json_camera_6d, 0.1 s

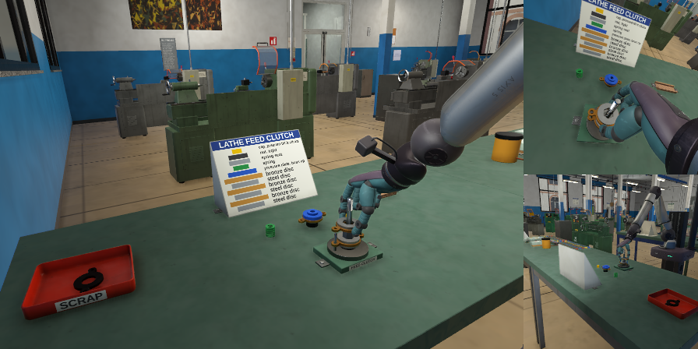R 181 98 675, -29 92 27, -20 -33 92, 29, tips 15 16 124, 16 76 125, 6 45 63, -10 43 56, -22 41 51. Base. Camera 395, -3 -95 -32
{"arm": {"position": [0.181, 0.098, 0.675], "rotation": [-0.935, -0.212, -0.284, -0.205, -0.332, 0.921], "gripper": 0.029, "thumb": [0.015, 0.016, 0.124], "index": [0.016, 0.076, 0.125], "middle": [0.006, 0.045, 0.063], "ring": [-0.010, 0.043, 0.056], "little": [-0.022, 0.041, 0.051]}, "base": [0.000, 0.000, 0.000]}

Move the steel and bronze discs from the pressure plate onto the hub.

{"arm": {"position": [0.183, 0.098, 0.676], "rotation": [-0.935, -0.213, -0.284, -0.204, -0.332, 0.921], "gripper": 0.014, "thumb": [0.017, 0.036, 0.120], "index": [0.017, 0.057, 0.122], "middle": [0.006, 0.045, 0.063], "ring": [-0.010, 0.044, 0.055], "little": [-0.021, 0.041, 0.051]}, "base": [0.000, 0.000, 0.000]}
